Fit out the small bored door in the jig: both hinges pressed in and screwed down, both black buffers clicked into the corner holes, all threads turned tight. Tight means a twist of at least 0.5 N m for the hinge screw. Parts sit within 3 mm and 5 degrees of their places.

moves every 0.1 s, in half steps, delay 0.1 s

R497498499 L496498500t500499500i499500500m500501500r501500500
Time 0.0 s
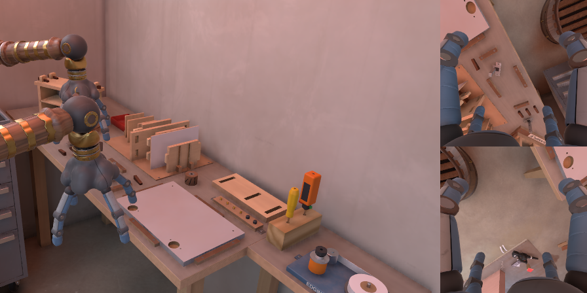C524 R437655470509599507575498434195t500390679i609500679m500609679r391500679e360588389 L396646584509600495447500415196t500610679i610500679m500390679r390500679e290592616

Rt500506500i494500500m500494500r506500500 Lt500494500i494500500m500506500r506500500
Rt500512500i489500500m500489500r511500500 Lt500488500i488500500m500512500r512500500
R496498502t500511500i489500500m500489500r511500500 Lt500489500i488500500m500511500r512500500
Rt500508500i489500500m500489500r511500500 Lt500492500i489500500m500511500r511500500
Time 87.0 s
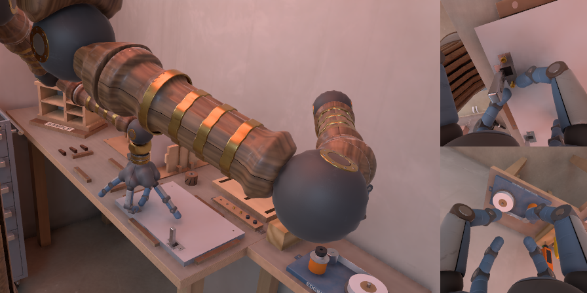C524 R585633461530595509467501594065t500457679i543500679m500543679r457500679e532560355 L450698549500600500532500595019t500519662i643500660m500481662r356500660e363601601

Lr498500498
Li501500499
L497488499
L497474499i501500500
L506456503503500496500
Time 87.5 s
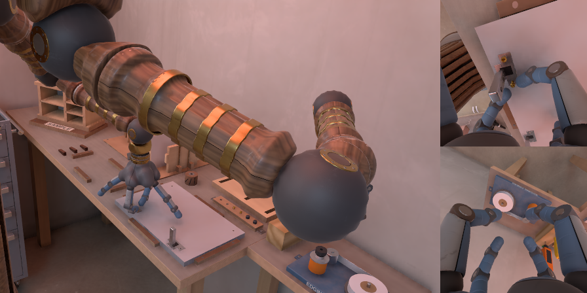C524 R585633461530595509467501594065t500457679i543500679m500543679r457500679e532560355 L450698549500600500532500595019t500519662i645500658m500481662r354500658e363601601

L521436505504500491500
L541428507506500483500
L562430514511500474500
L579440516512500468500
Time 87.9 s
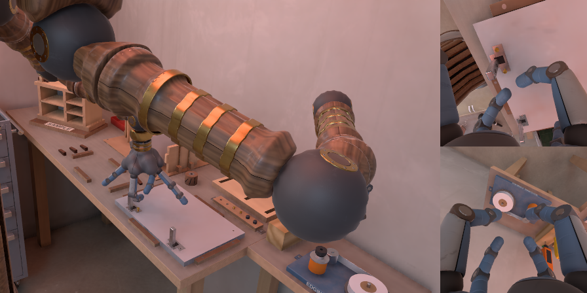C524 R585633461530595509467501594065t500457679i543500679m500543679r457500679e532560355 L456684550507600503532495595019t500519662i646500657m500481662r354500657e364597603

L589452517512502468500e521504497
L596466520509500475500e537508493
L601478522505500484500e558504493
L606488522504500491500e575500491
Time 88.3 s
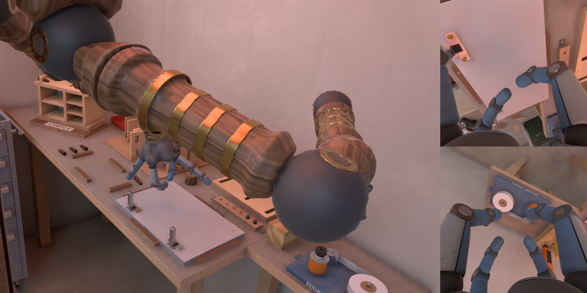C524 R585633461530595509467501594065t500457679i543500679m500543679r457500679e532560355 L476673554528595511530481594019t500519662i646500658m500481662r354500657e370597603

L606496522
L606506522498500501500
L604516523495500507500
L599526523494500515500
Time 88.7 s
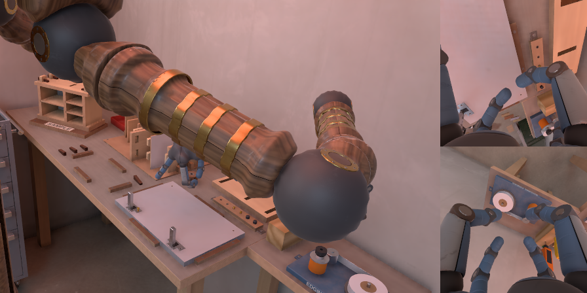C524 R585633461530595509467501594065t500457679i543500679m500543679r457500679e532560356 L501673559530595512529479593019t500519662i646500658m500481662r354500657e388596601

L589534521493500520500
L580538517490500524500
L567544513491500521500
L554548511495500519500
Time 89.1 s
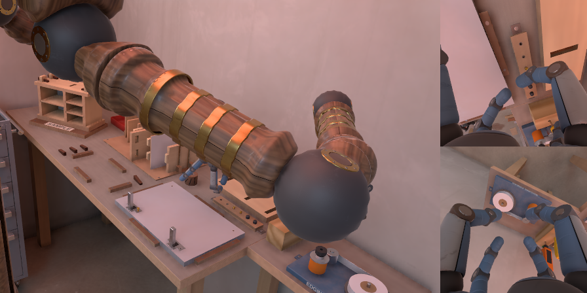C524 R585633461530595509467501594065t500457679i543500679m500543679r457500679e532560355 L521680563514599505532490594019t500519662i646500658m500481662r354500657e413592593

L538548511494500515500
L525546509496500509500
L515538506498500505500
L506526503
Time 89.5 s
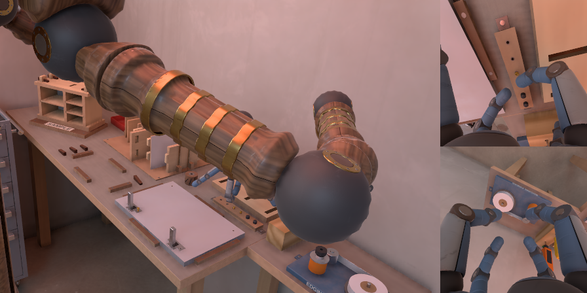C524 R585633461530595509467501594065t500457679i543500679m500543679r457500679e532560355 L531691565501600500533499594019t500519662i646500658m500481662r354500657e430591581

L499516503500500500500
L496510502
L497506499
L497504499
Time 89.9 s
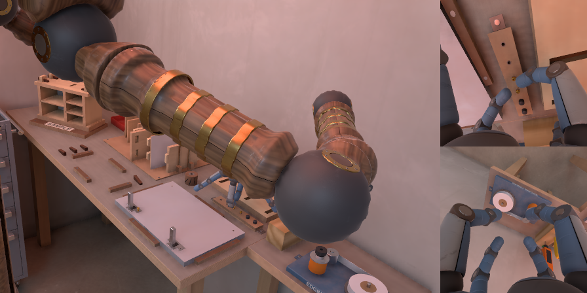C524 R585633461530595509467501594065t500457679i543500679m500543679r457500679e532560355 L532695565500600500533500594019t500519662i646500658m500481662r354500657e433592577

hold
hold
L496502500
L496506500
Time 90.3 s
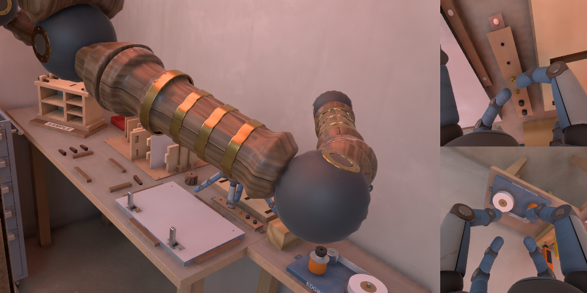C524 R585633461530595509467501594065t500457679i543500679m500543679r457500679e532560355 L532696565500600500533500594019t500519662i646500658m500481662r354500657e433593577

L496510500
L496512502
L498512501
L498510501
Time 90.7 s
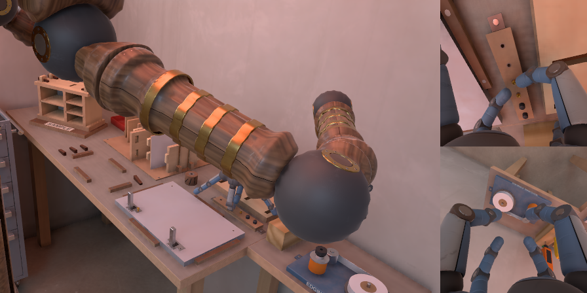C524 R585633461530595509467501594065t500457679i543500679m500543679r457500679e532560355 L532699566500600500533500594019t500519662i646500658m500481662r354500657e433594576

L496506500
L496502500
hold
hold
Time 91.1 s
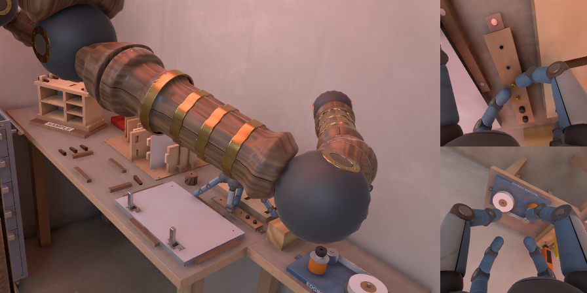C524 R585633461530595509467501594065t500457679i543500679m500543679r457500679e532560355 L532701566500600500533500594019t500519662i646500658m500481662r354500657e434594575

Lt500498500m500502500
Lt500496500m500504500
Lt500496500m500505500
Lt500496500m500505500
Lt500496500m500505500
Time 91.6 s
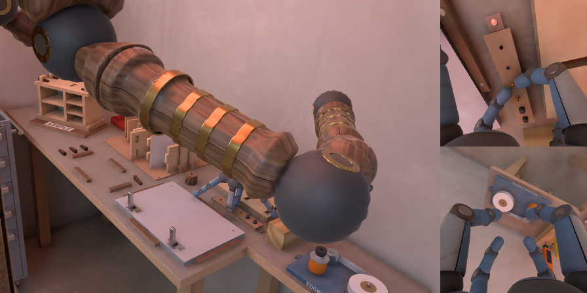C524 R585633461530595509467501594065t500457679i543500679m500543679r457500679e532560355 L532701566500600500533500594014t500516662i646500658m500483663r354500657e434594575

Lt500496500m500505500
Lt500496500m500505500
Lt500501500m500501499
Lt500500499i498500502m500502497r504500504
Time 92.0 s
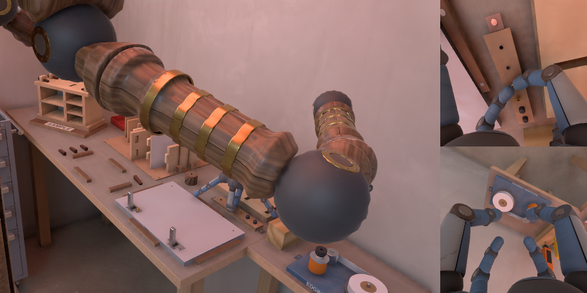C524 R585633461530595509467501594065t500457679i543500679m500543679r457500679e532560355 L532701566500600500533500594003t500511663i646500658m500488664r354500657e434594575

L497496499i496500504r506500505
L497490499t500498499i495500504m500502499r508500506
L496482500i496500504r505500504e507488505
L496476500i496500503r505500504
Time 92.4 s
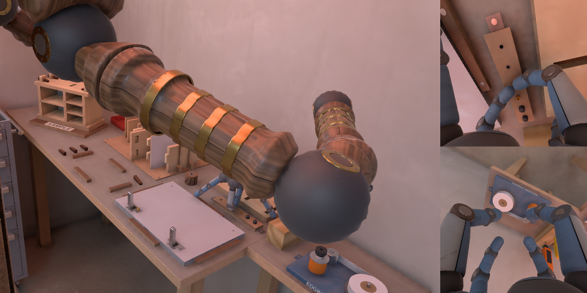C524 R585633461530595509467501594065t500457679i543500679m500543679r457500679e532560355 L532700566500600500533500594003t500512662i642500661m500490662r360500663e433594575

L496468500t500498499i495500504r504500503
L493462495501504497500r504500503
L484448488501510490500i497500502
L475436480503516485500
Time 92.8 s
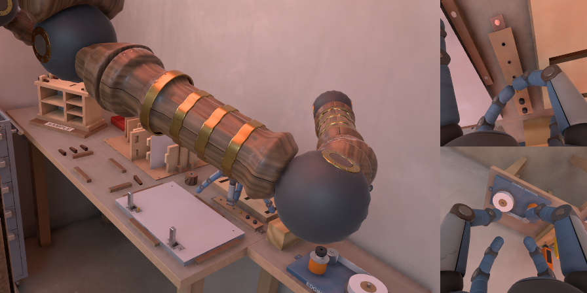C524 R585633461530595509467501594065t500457679i543500679m500543679r457500679e532560355 L532693565501600501534499594002t500511662i637500665m500489662r365500666e432592579

L463436470507520480500
L455442461509524475500i498500501e432496551
L448448451509528475500e428498547
L438454441513532474500e430502539
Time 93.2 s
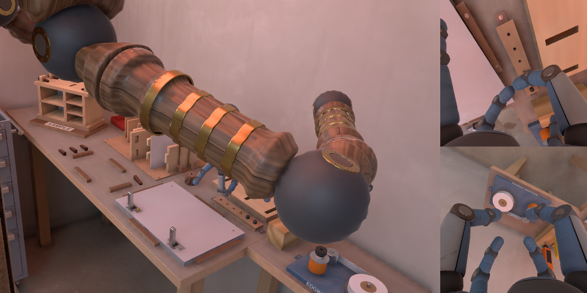C524 R585633461530595509467501594065t500457679i543500679m500543679r457500679e532560355 L525680559517598505547487588002t500511662i635500666m500489662r366500667e417591592

L429462429514536476500e439500531
L423474422512538489500
L420486421512540500500
L423500422515540506500
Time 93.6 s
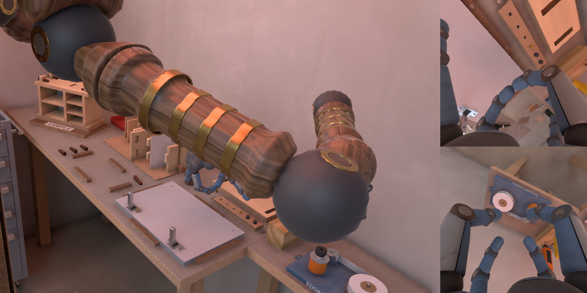C524 R585632461530595509467501594065t500457679i543500679m500543679r457500679e532560355 L511671544535593508565470570002t500511662i633500667m500489662r366500667e403590599

L425512422513538511500
L426524424506538524500
L432536430502536533500
L441550439499534535500
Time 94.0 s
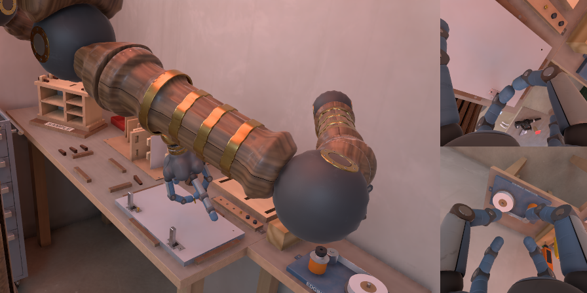C524 R585633461530595509467501594065t500457679i543500679m500543679r457500679e532560355 L494673527528596506585472545002t500511662i633500667m500489662r366500667e407587600

L451558449496528534500
L464558463497522527500
L475552475497516520500
L483540486498510513500
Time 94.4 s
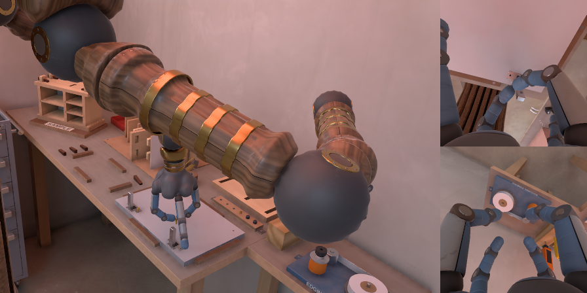C524 R585633461530595509467501594065t500457679i543500679m500543679r457500679e532560356 L483686515506600501597494525002t500511662i633500667m500489662r366500667e417588594

L492528493498506505500
L496520497498504501500
L497514499
L498508501
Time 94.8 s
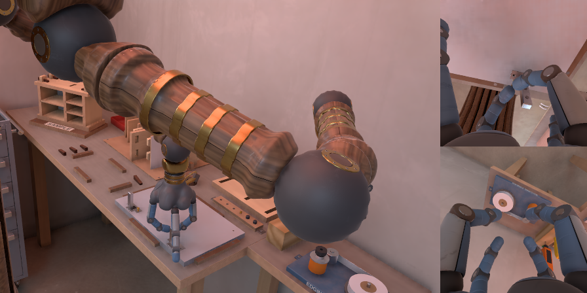C524 R585633461530595509467501594065t500457679i543500679m500543679r457500679e533560356 L481693513500600500598500520002t500511662i633500667m500489662r366500667e419590591

L498504501
L496502500
L496502500
hold
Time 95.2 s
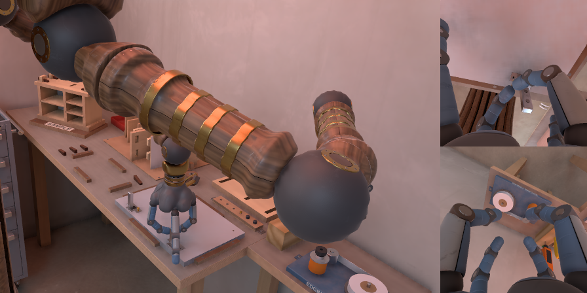C524 R585633461530595509467501594065t500457679i543500679m500543679r457500679e532560355 L481695513500600500598500519002t500511662i633500667m500489662r366500667e419591590

hold
L498500501
L498502501
L497504499
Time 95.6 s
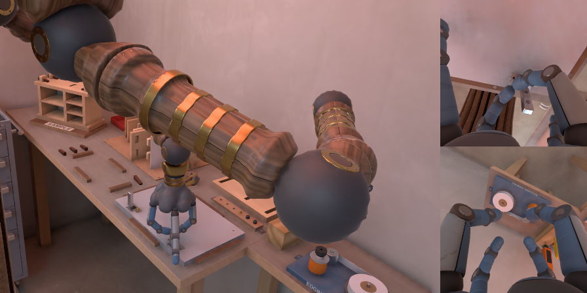C524 R585633461530595509467501594065t500457679i543500679m500543679r457500679e532560355 L481695513500600500598500519002t500511662i633500667m500489662r366500667e419591590

L497504499
L497504499
L498504501
L498504501
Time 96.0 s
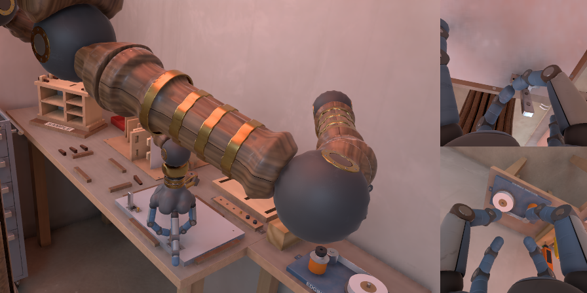C524 R585633461530595509467501594065t500457679i543500679m500543679r457500679e532560355 L481696513500600500598500519002t500511662i633500667m500489662r366500667e419591590

hold
L497500499
L498500501
L497500499
L496500497
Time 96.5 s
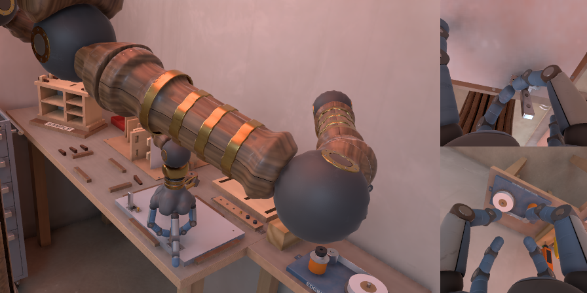C524 R585633461530595509467501594065t500457679i543500679m500543679r457500679e532560355 L481697513500600500598500519002t500511662i633500667m500489662r366500667e419592590

L495500498
Lm500501500
L497500504
hold
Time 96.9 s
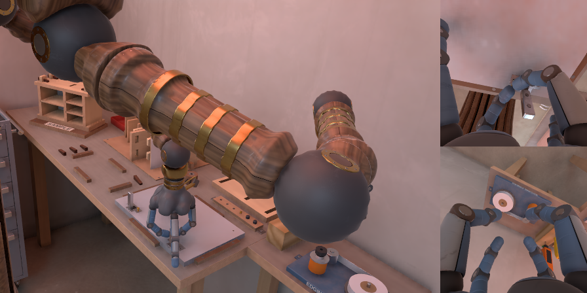C524 R585633461530595509467501594065t500457679i543500679m500543679r457500679e532560355 L481697513500600500598500519002t500511662i633500667m500489663r366500667e419592589

hold
L499502498
hold
L497504499
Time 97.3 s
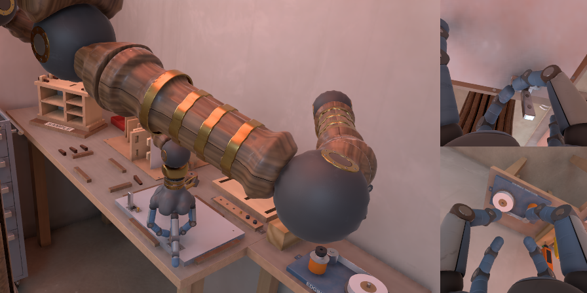C524 R585633461530595509467501594065t500457679i543500679m500543679r457500679e532560356 L481697514500600500598500519002t500511662i633500667m500489663r366500667e419592590

hold
L498504501
hold
hold
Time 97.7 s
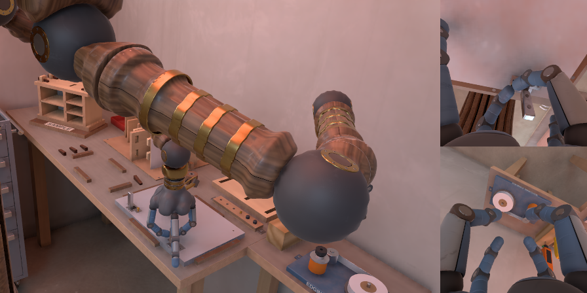C524 R585633461530595509467501594065t500457679i543500679m500543679r457500679e532560356 L481698514500600500598500519002t500511662i633500667m501489663r366500667e419592589

L498500501
L498496501
L497492499
L497490499m499502499
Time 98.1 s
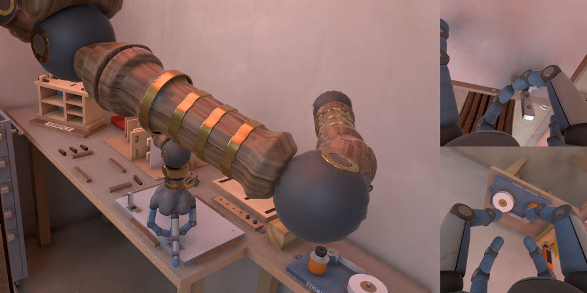C524 R585633461530595509467501594065t500457679i543500679m500543679r457500679e532560356 L481697514500600500598500519002t500510662i633500667m500489663r366500667e419592590

L497488499
L497490499m500503498
L496492502
hold
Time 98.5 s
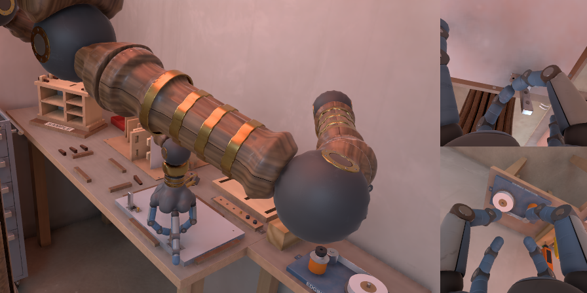C524 R585633461530595509467501594065t500457679i543500679m500543679r457500679e532560355 L481695513500600500598500519002t500510662i633500667m500489663r366500667e419591590

L497496499
hold
hold
hold
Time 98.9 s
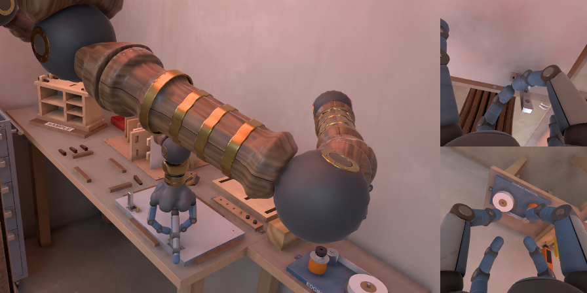C524 R585633461530595509467501594065t500457679i543500679m500543679r457500679e532560355 L481694513500600500598500519002t500510662i633500667m500489663r366500667e419591590

L496502500
L494506501
L494506501
L496506500
L498504501
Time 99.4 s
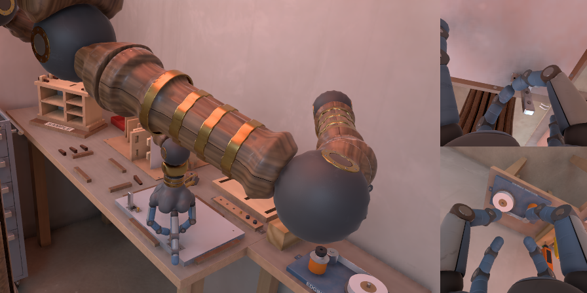C524 R585633461530595509467501594065t500457679i543500679m500543679r457500679e532560355 L481696514500600500598500519002t500510662i633500667m500489663r366500667e418591590

L498504501
hold
L497502499
hold
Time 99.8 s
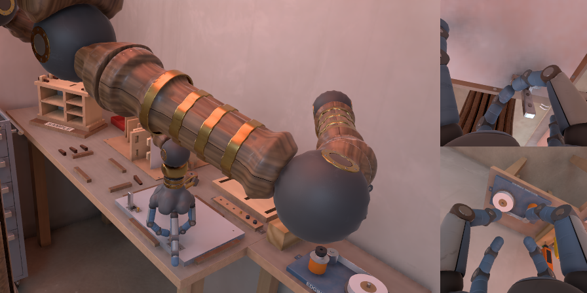C524 R585633461530595509467501594065t500457679i543500679m500543679r457500679e532560355 L481697514500600500598500519002t500510662i633500667m500489663r366500667e418592590

L500500500
L499500498
L496500497
L494500501
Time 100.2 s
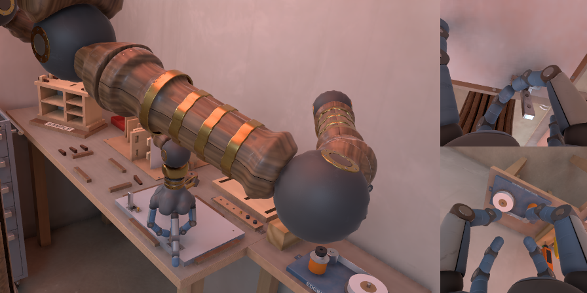C524 R585633461530595509467501594065t500457679i543500679m500543679r457500679e532560355 L481697513500600500598500519002t500510662i633500667m500489663r366500667e418592590

hold
L496500502
hold
L498500501
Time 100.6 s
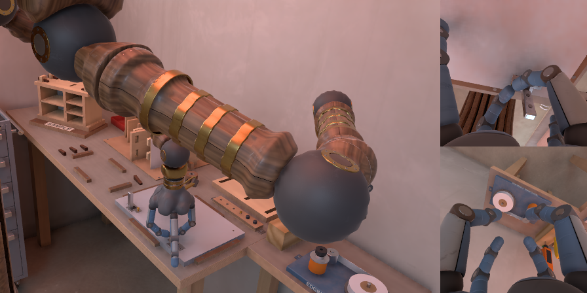C524 R585633461530595509467501594065t500457679i543500679m500543679r457500679e532560355 L481697514500600500598500519002t500510662i633500667m500489663r366500667e418592590

L500500500
L499500498m500504497
L499502498
Lm499503499
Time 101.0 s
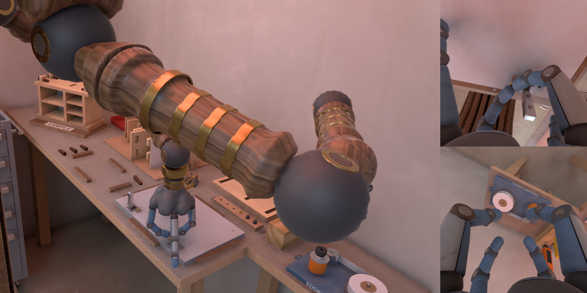C524 R585633461530595509467501594065t500457679i543500679m500543679r457500679e532560355 L481698513500600500598500519002t500510662i633500667m501489662r366500667e418592590

L503504501
hold
hold
hold
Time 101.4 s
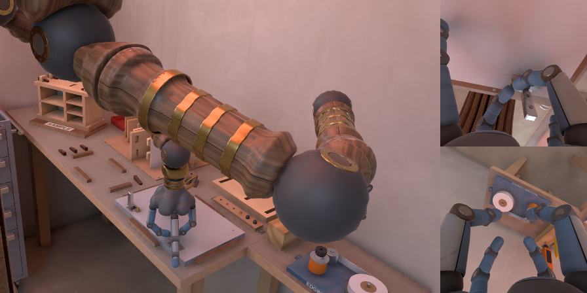C524 R585633461530595509467501594065t500457679i543500679m500543679r457500679e533560356 L481698513500600500598500519003t500511662i633500667m501489662r366500667e419592589

hold
hold
hold
hold
